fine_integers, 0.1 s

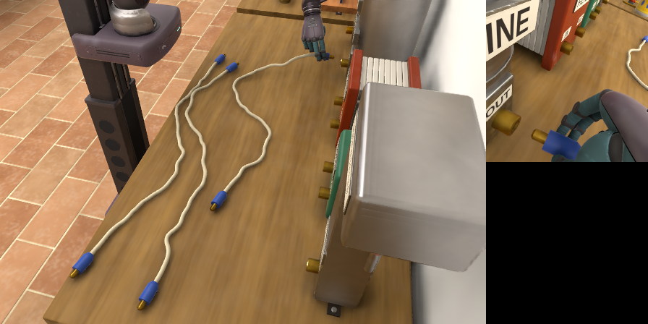R 625 252 77, 32 1 -95, 6 -100 1, 19, tips 15 31 124, 23 65 125, 5 65 125, -10 43 56, -22 42 51. Base. Camera 664 -1022 803, -18 68 -71, 97 25 0
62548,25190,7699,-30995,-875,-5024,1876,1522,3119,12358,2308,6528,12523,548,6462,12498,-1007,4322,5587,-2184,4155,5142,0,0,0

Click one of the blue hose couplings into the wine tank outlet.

63757,25122,6403,-31036,-60,-4971,381,1682,5527,11454,2152,5135,12096,522,5191,11986,-1019,4352,5563,-2163,4153,5096,-17,-2,0
